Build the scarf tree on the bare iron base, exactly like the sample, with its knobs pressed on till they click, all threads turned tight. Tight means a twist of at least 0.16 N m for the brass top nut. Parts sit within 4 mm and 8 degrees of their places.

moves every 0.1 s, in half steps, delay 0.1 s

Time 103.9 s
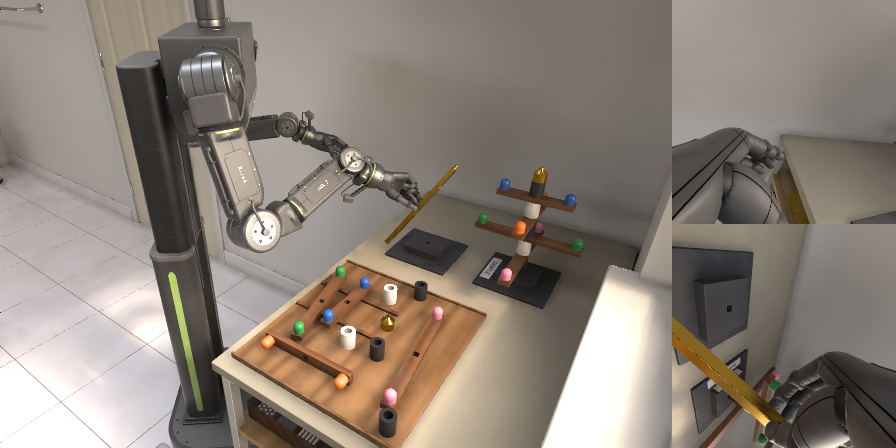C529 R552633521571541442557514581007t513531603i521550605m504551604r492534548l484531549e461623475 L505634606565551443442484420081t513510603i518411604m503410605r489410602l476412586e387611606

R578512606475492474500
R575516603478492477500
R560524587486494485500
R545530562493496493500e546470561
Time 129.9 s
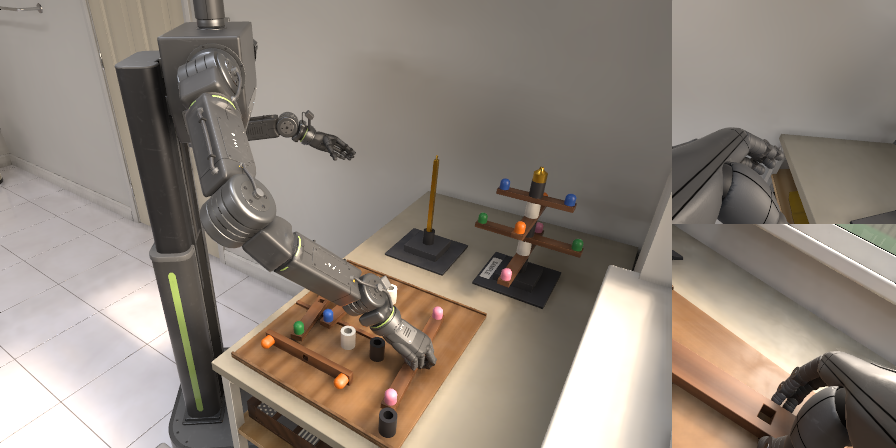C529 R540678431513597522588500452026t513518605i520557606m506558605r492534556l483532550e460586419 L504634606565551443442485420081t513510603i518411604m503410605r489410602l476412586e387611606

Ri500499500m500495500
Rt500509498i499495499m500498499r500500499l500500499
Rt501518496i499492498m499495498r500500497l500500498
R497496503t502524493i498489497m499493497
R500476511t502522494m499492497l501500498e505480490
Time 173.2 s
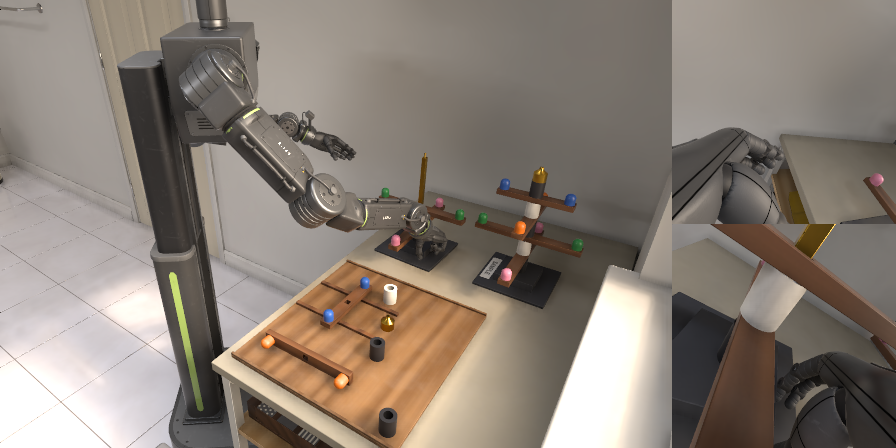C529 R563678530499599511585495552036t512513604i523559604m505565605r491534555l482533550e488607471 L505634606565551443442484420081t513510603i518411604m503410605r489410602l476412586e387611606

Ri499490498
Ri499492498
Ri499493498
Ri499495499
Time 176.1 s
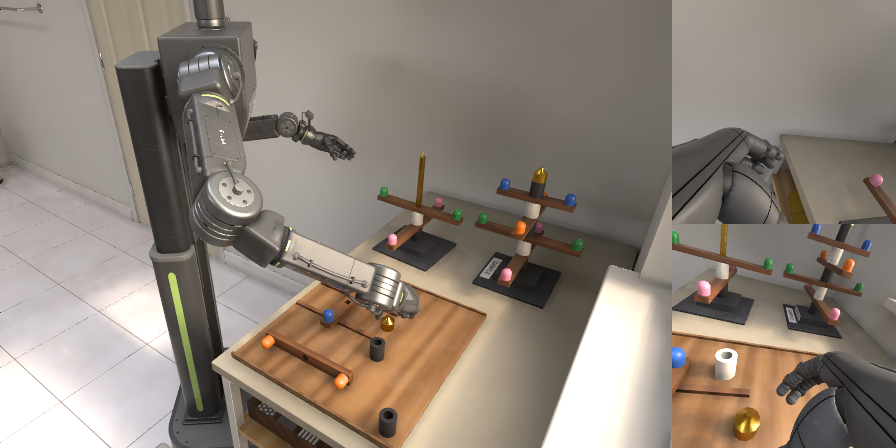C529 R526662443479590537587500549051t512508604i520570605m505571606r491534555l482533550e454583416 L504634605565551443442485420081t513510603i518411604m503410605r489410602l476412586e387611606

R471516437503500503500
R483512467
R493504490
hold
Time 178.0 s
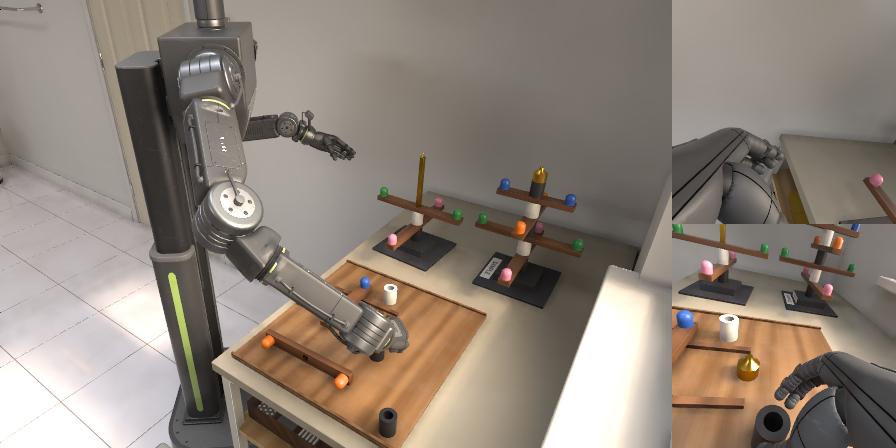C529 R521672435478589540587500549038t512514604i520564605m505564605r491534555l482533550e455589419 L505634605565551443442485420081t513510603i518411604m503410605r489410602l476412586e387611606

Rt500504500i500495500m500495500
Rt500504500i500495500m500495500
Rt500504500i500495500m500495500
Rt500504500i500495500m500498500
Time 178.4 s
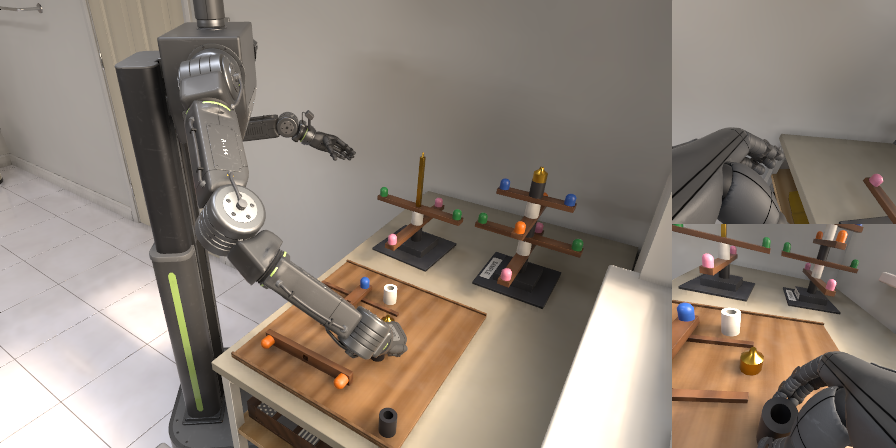C529 R521674436478589539587500549028t512518605i520558605m505559605r491534555l482533550e456591421 L504634605565551443442485420081t513510603i518411604m503410605r489410602l476412586e387611606

Rt500499500i500497500m500501500
Rt501507499i500498499m500497499l501500500
Rt501513497i499495498m500494498r500500498l501500498
R500496503
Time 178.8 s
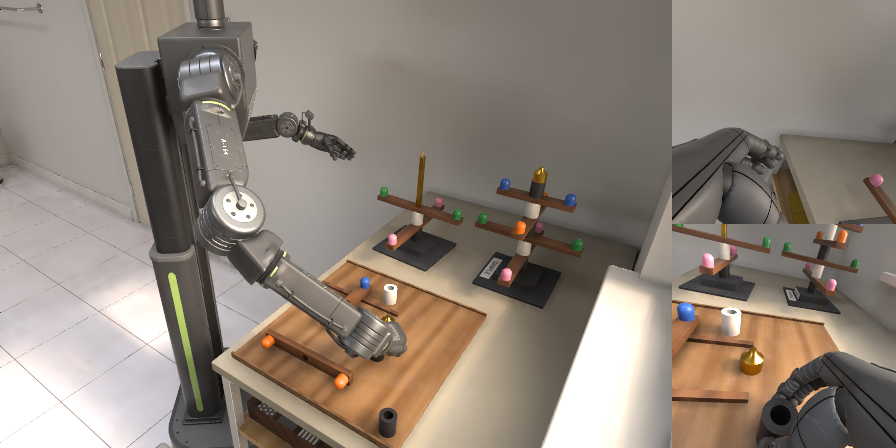C529 R521674436478589539587500549025t513519605i520556605m505558605r491534555l482533549e456591421 L505634605565551443442485420081t513510603i518411604m503410605r489410602l476412586e387611606

R505478517t501513497i499494499m500494498r500500497
R512458536m500493498l501500498
R524440566r500500498
R534432592500498500500t501513497i499493498r500500498l500500498
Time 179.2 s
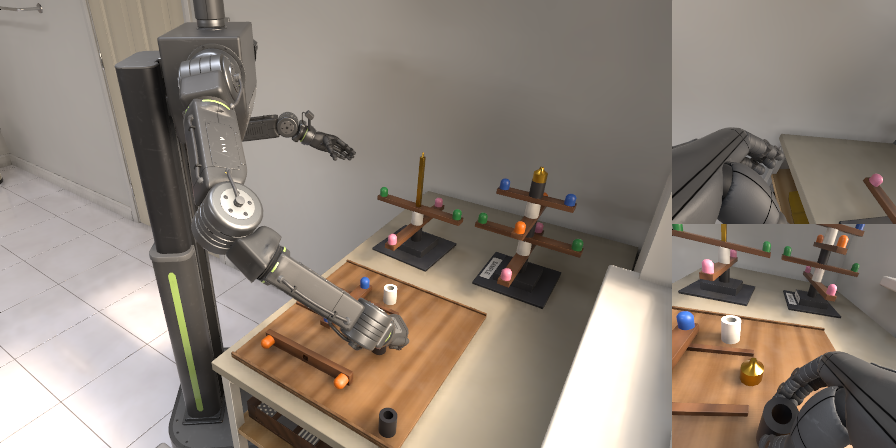C529 R522670439477589539587500549024t513520604i520556605m506557605r492534552l483533547e455589419 L505634605565551443442485420081t513510603i518411604m503410605r489410602l476412586e387611606

R542426609t501515497m499492498r500500498l500500498
R543422613501496499500t501516496i499492498m499491497r500500498e527468491
R543418613501494499500t502517496r500500498l500501498
R542416612501494499500r500501498
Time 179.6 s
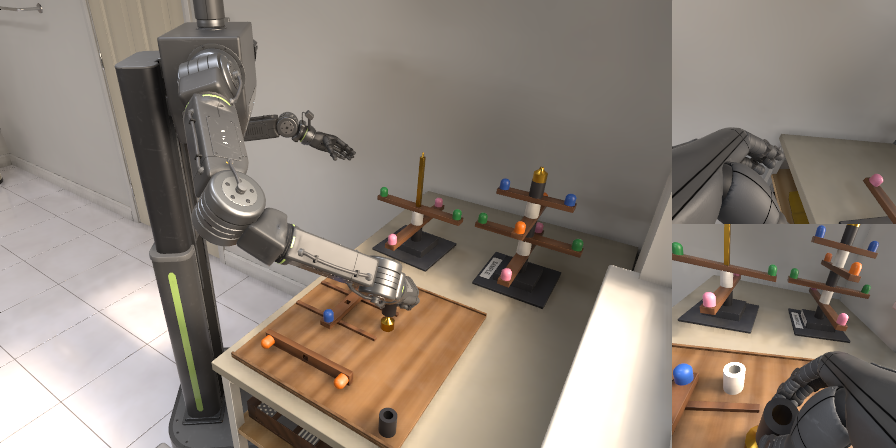C529 R530657459477589538586500551024t512520605i520555605m505557605r492534550l482533545e458582416 L505634605565551443442485420081t513510603i518411604m503410605r489410602l476412586e387611606

R541414610501494499500r500501498
R542412609501494499500
R541412607501492501500
R541412607501492501500
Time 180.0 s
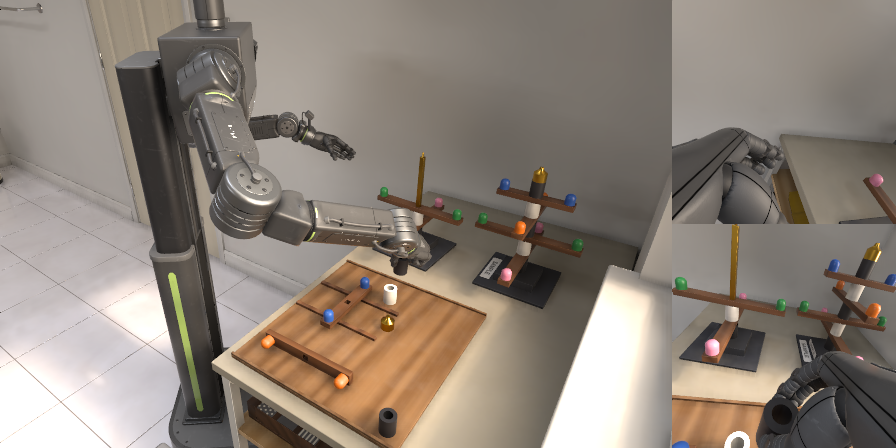C529 R537644475476589538584500554024t513520605i520555605m505557605r492535548l482534544e464580417 L505634605565551443442485420081t513510603i518411604m503410605r489410602l476412586e387611606

R541412607500492500500
R541412607500494500500t501516496r500501499l500501499
R541414607501494499500
R541416610501494499500
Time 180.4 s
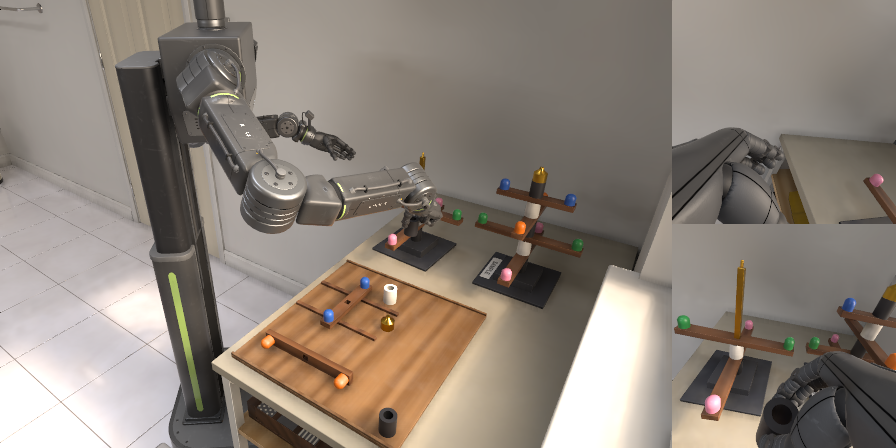C529 R545628496473589537581501558024t513520605i520555605m505557605r492535548l482535543e477581425 L505634606565551443442485420081t513510603i518411604m503410605r489410602l476412586e387611606

R542420612501492499500e579494560
R541422613500492500500
R542424614500494500500
R543428616500494500500
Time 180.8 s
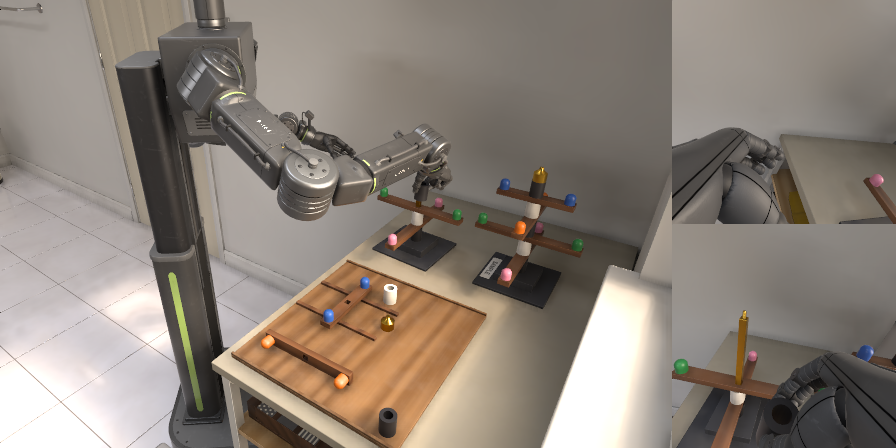C529 R552616512472589536579500561024t513520605i520555605m505557605r492536547l482535543e487581433 L505634606565551443442485420081t513510603i518411604m503410605r489410602l476412586e387611606

R545430617
R542436614500496497500
R535444601
R529456583
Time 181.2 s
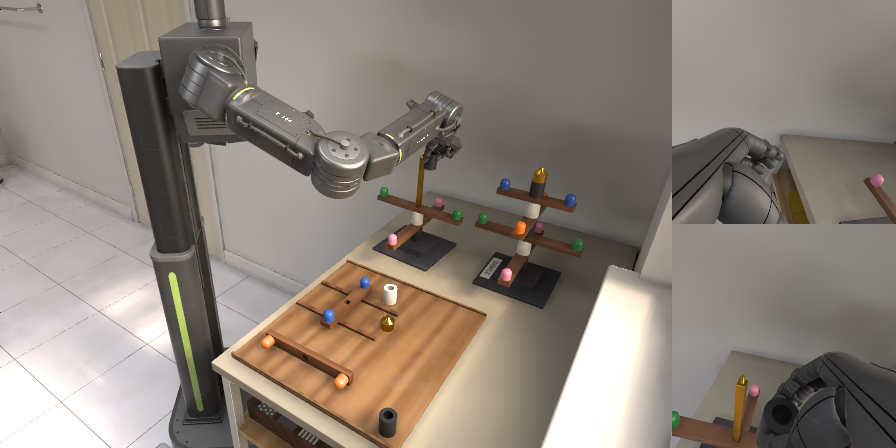C529 R559605532471589535577501564024t513520605i520555605m505557605r492536547l482535543e500578448 L505634606565551443442485420081t513510603i518411604m503410605r489410602l476412586e387611606

R517472550
R506486524
hold
hold
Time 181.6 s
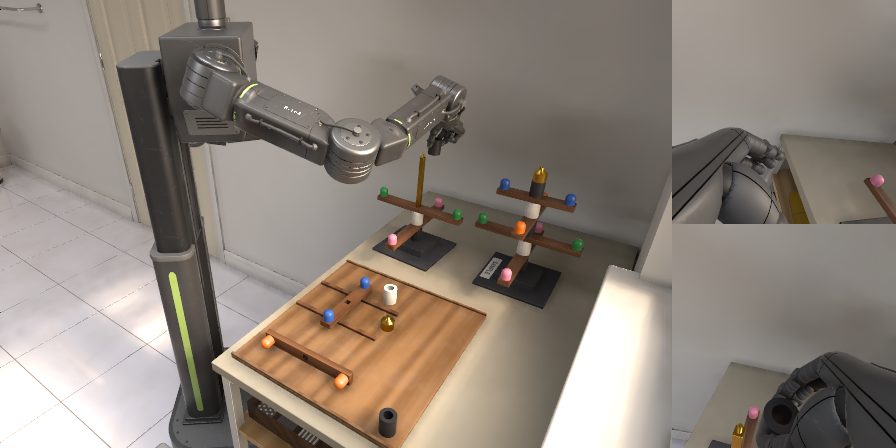C529 R563600541471589535577500564024t513520605i520555605m505557605r492536547l482535543e506576458 L505634606565551443442484420081t513510603i518411604m503410605r489410602l476412586e387611606

Rt500516496r500501499
hold
hold
hold
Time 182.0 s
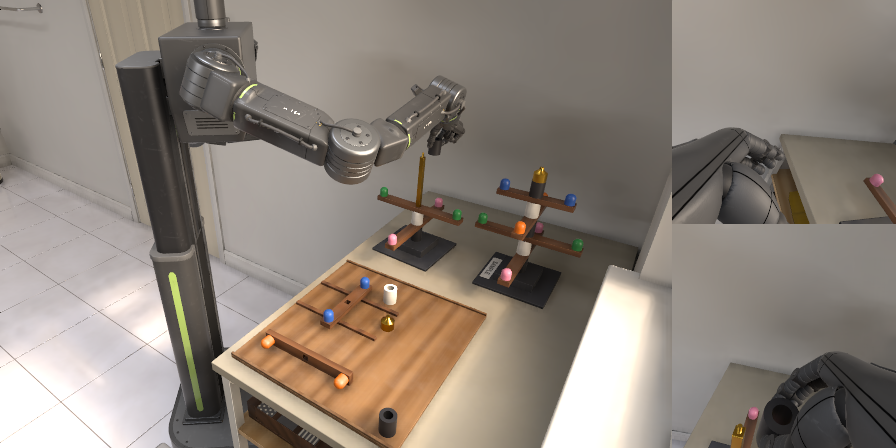C529 R563600541471589535577500564023t512520605i520555605m505557605r492536547l482535543e506576458 L505634606565551443442484420081t513510603i518411604m503410605r489410602l476412586e387611606

R497498497
hold
hold
hold
hold
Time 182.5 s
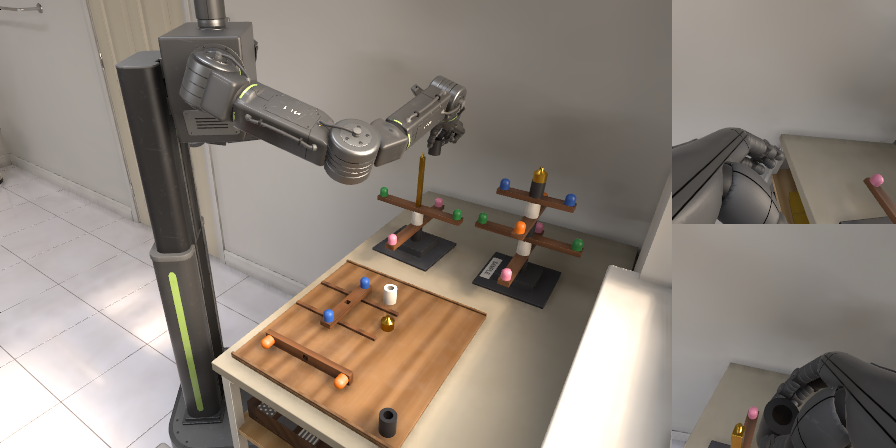C529 R563600540472589535577500564023t512520605i520555605m505557605r492536547l482535543e506576458 L505634606565551443442484420081t513510603i518411604m503410605r489410602l476412586e387611606

R485502514
R474504528497500497500
R464504537497500494500
R464504537497500494500
R474510528
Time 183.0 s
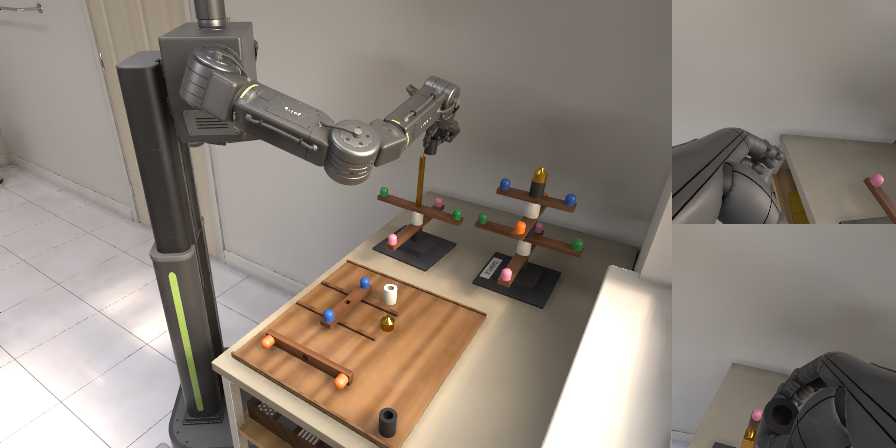C529 R560601544473590534577499564023t512520605i520555605m505557605r492536547l482535543e506576458 L505634606565551443442484420081t513510603i518411604m503410605r489410602l476412586e387611606

R485514514
R494518505
R497518500
R499516499
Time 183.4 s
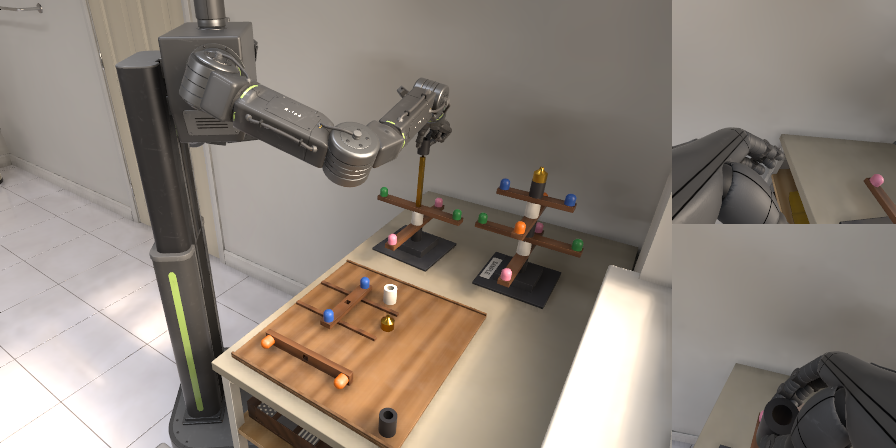C529 R557604548474591534577499564023t512520605i520555605m505557605r492536547l482535543e505578459 L505634606565551443442484420081t513510603i518411604m503410605r489410602l476412586e387611606

R497518497
R497536500e494510500
R497562500
R497592500
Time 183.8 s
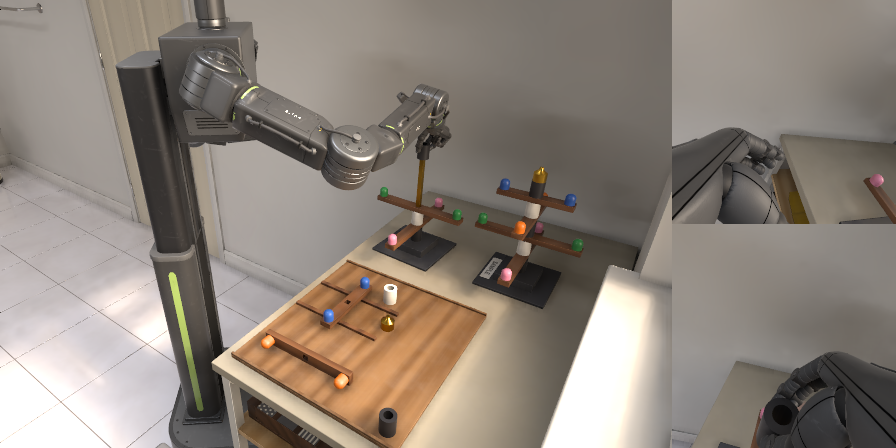C529 R557608548474591534577499564023t512520605i520555605m505557605r492536547l482535543e504580459 L505634606565551443442484420081t513510603i518411604m503410605r489410602l476412586e387611606

R499614499
R497626497
R497626497
R496610498
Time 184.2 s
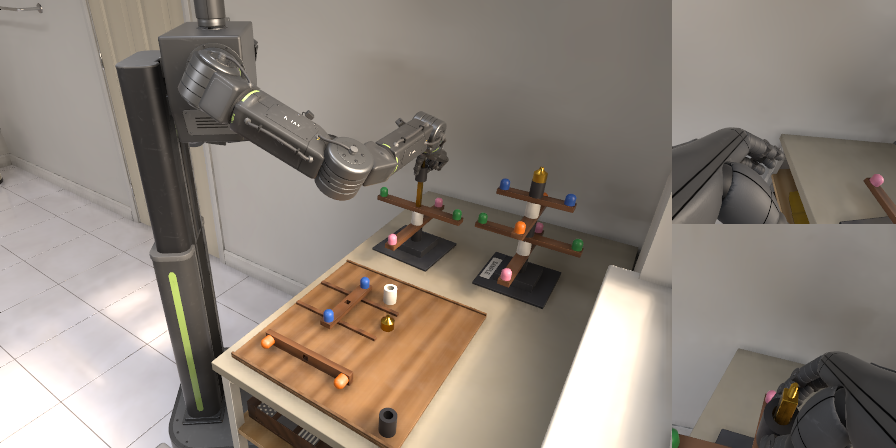C529 R557625547474590534577499564023t512520605i520555605m505557605r492536547l482535543e502586461 L505634606565551443442484420081t513510603i518411604m503410605r489410602l476412586e387611606

R497586500t502516496
R497552500
hold
hold
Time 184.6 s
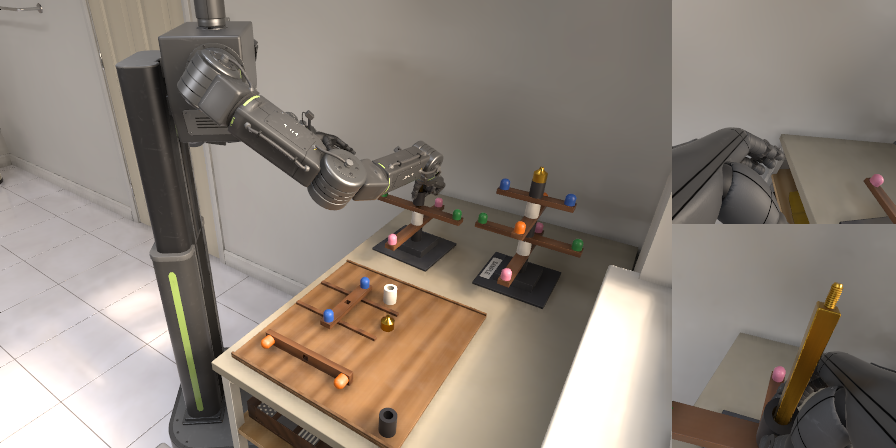C529 R557641548474590534577499564023t512520605i520555605m505557605r492536547l482535543e499593465 L505634606565551443442484420081t513510603i518411604m503410605r489410602l476412586e387611606

hold
hold
Rt501508498i499496499m500496498
R499498499500498500500t499500500i500499500m500499500
Rt500499500i500501500m500501500
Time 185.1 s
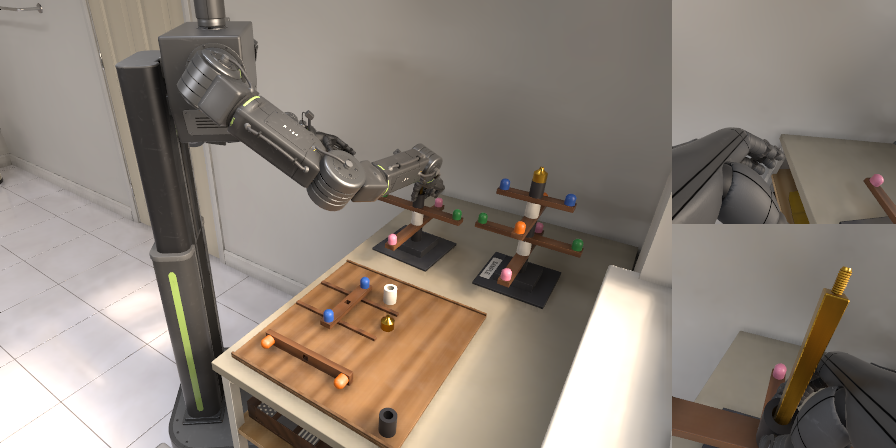C529 R557642548474591534577499564024t512520605i520555605m505557605r492536547l482535543e498593465 L505634606565551443442484420081t513510603i518411604m503410605r489410602l476412586e387611606

Rt500499500i500502500m500502500
Rt500499500i500503500m500503500
R500494497t500498500i500503500m500503500
R512482481500502500500t501493500i500509500m500508500r500499503l500499503
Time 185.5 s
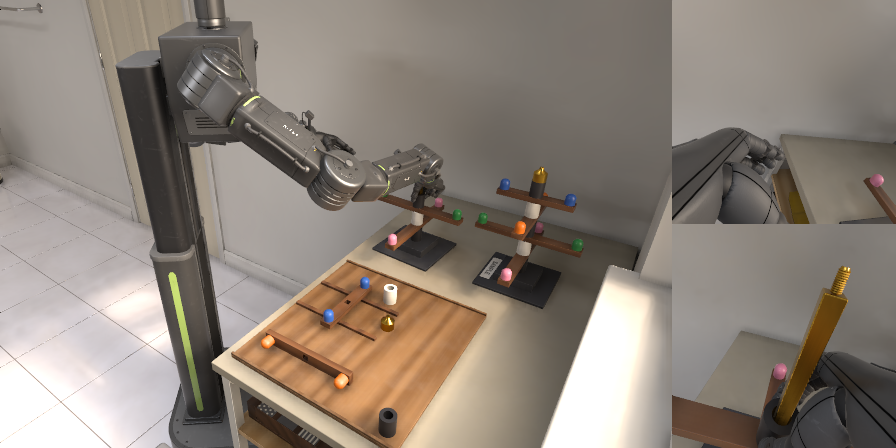C529 R557642547474591533577499564028t512518605i520557606m505559605r492536547l482535543e499593465 L505634606565551443442484420081t513510603i518411604m503410605r489410602l476412586e387611606

R527470458t501494500
R540464426t501496500m500505500r500498506l500498505e508472465
R547466401r500499504
R547470381l500500503
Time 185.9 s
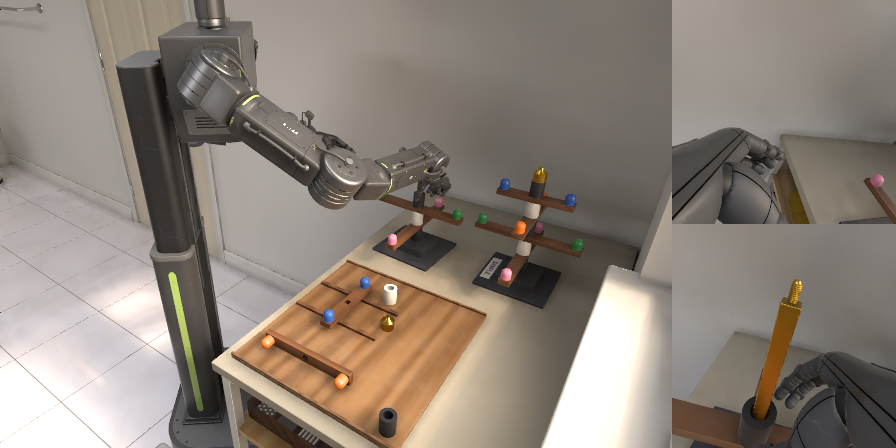C529 R560638542474591533577499564042t513512605i520566606m505567606r492535550l482534546e499591462 L505634606565551443442484420081t513510603i518411604m503410605r489410602l476412586e387611606

R545476373r500500502l501500501
R538482368l501500501
R531490366499500499500r500500502l501500501
R521498365496498496500l500500501
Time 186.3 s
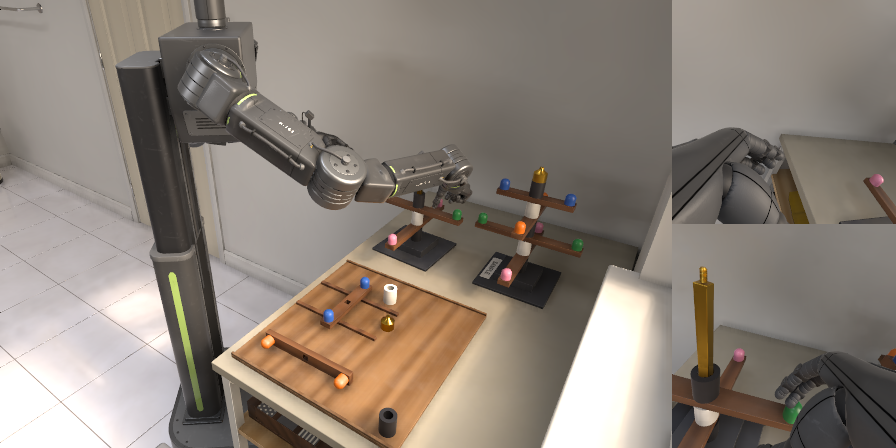C529 R569634521474590534577499564042t513512605i520566606m505567606r492534553l482533548e499587454 L505634606565551443442484420081t513510603i518411604m503410605r489410602l476412586e387611606

R511506363495496494500l500500501
R498516364495494491500r500499501
R488526365493494490500e472494452
R475536372493492490500e465498451
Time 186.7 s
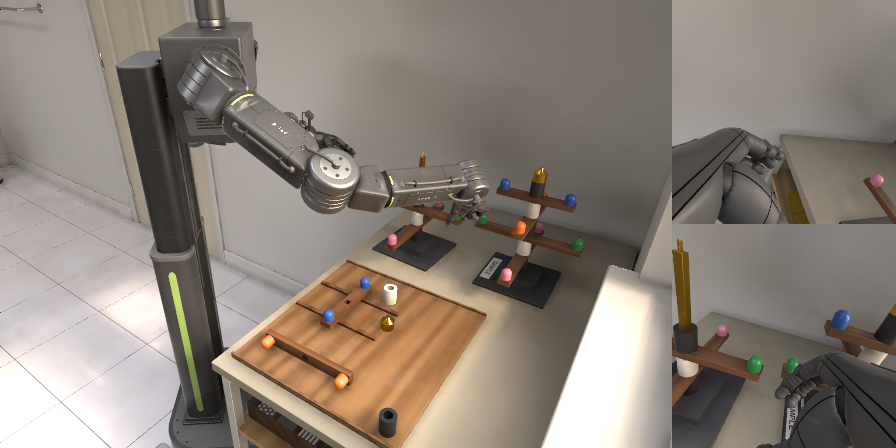C529 R571635498476592531576498565042t513512605i520566606m505567606r492534555l482533550e495586447 L505634606565551443442484420081t513510603i518411604m503410605r489410602l476412586e387611606

R464544377492492488500
R451552384492492488500
R441556391492492488500
R431560398492492486500
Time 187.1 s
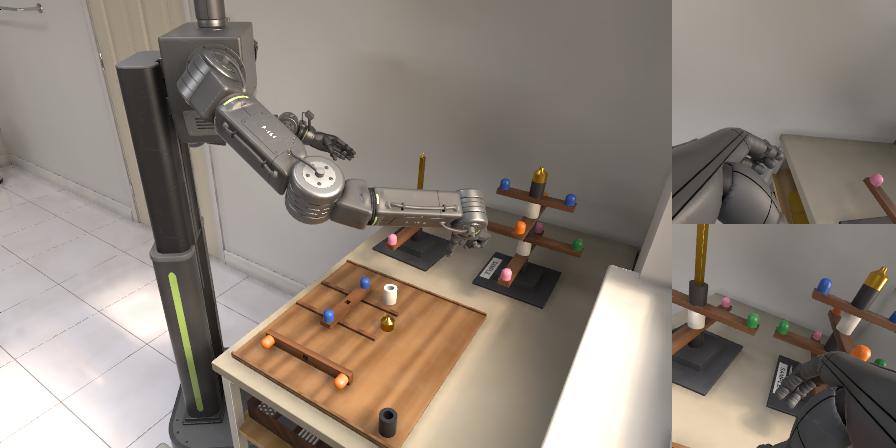C529 R565643474482595526572495569042t513512605i520566606m505567606r492533555l482533550e485587435 L505634606565551443442484420081t513510603i518411604m503410605r489410602l476412586e387611606

R422558403492490486500
R412556410492490486500
R402550417492492486500
R393544422492492486500
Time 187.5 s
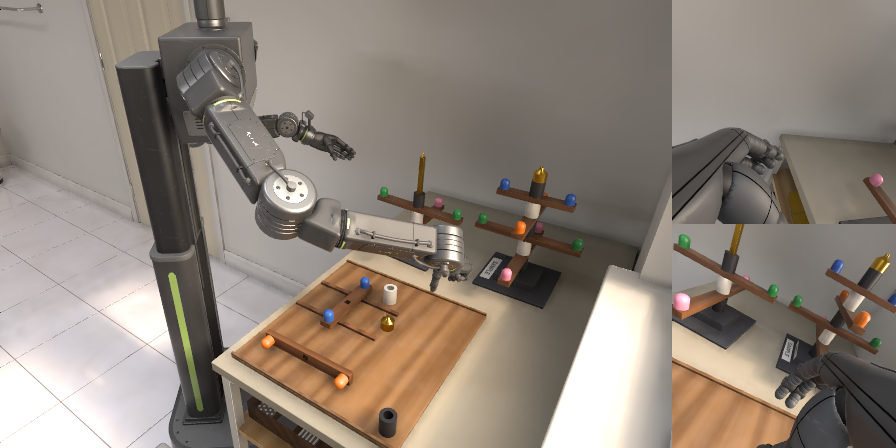C529 R555652459488597521568493572042t513512605i520566606m505567606r492533555l482533550e476589429 L505634605565551443442485420081t513510603i518411604m503410605r489410602l476412586e387611606

R387538427493492487500e410474442
R380534434493492487500
R377530440493492487500
R373524447493492487500
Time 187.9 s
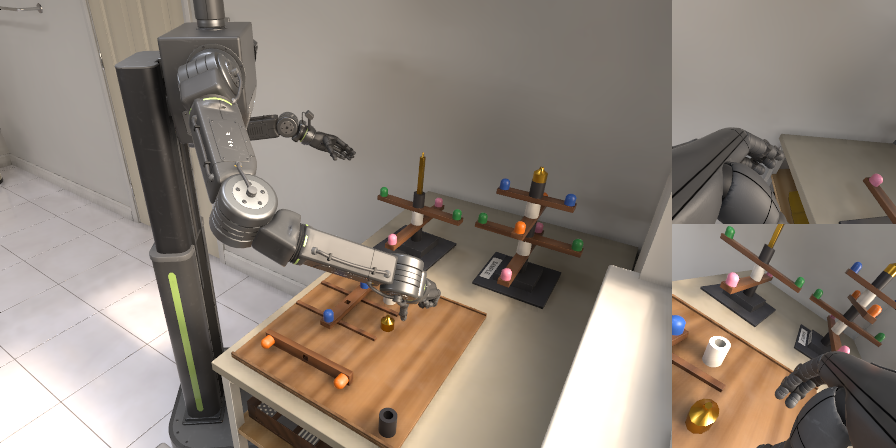C529 R534660444497599516564490576042t513512605i520566606m505567606r492533555l482533550e456584416 L505634605565551443442485420081t513510603i518411604m503410605r489410602l476412586e387611606

R371518451495492489500
R368514457496492490500
R370512461496494490500
R372508467496494490500e441438479
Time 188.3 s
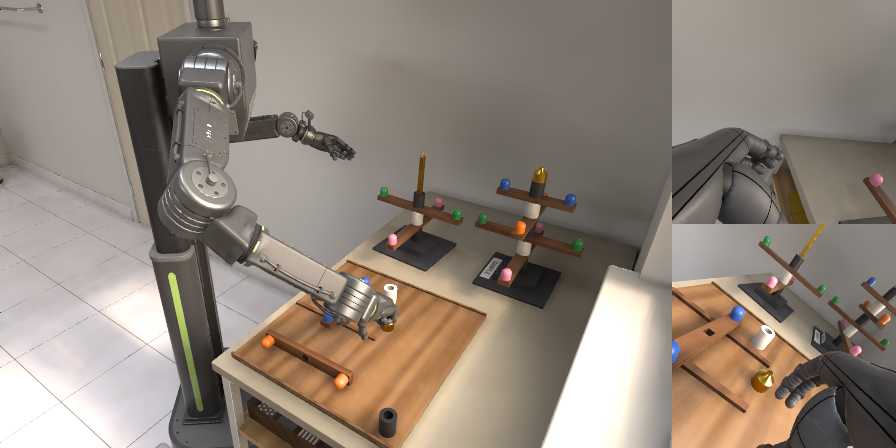C529 R512663435504599513560487579042t513512605i520566606m505567606r492533555l482533550e443573410 L504634605565551443442485420081t513510603i518411604m503410605r489410602l476412586e387611606

R375506472496494493500e435452487
R390512477e426482498
R413526483499498499500
R442528488
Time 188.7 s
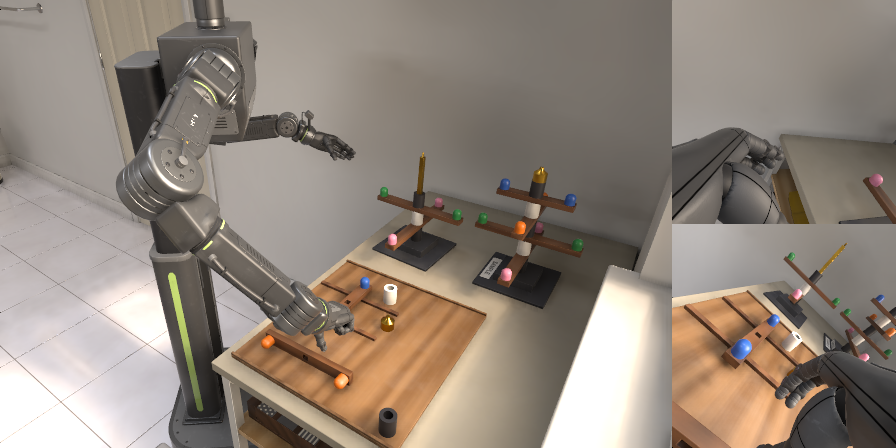C529 R493665431508599511557486581042t513512605i520566606m505567606r492533555l482533550e431568409 L504634605565551443442485420081t513510603i518411604m503410605r489410602l476412586e387611606

R469520496
hold
hold
hold
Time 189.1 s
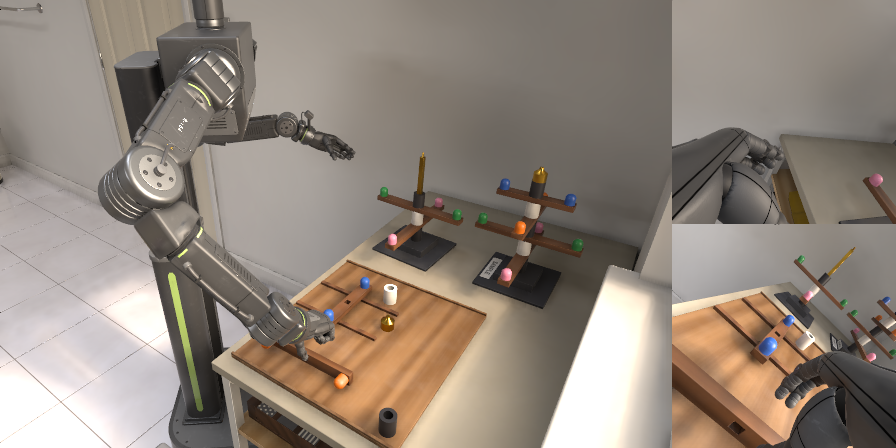C529 R488668429508599511557486581042t513512605i520566606m505567606r492533555l482533550e428571410 L504634605565551443442485420081t513510603i518411604m503410605r489410602l476412586e387611606

R499498501
hold
hold
R503510503500498500500t500504500i500496500m500496500e496520507
R506522503t500503500i500498500m500498500e493538513
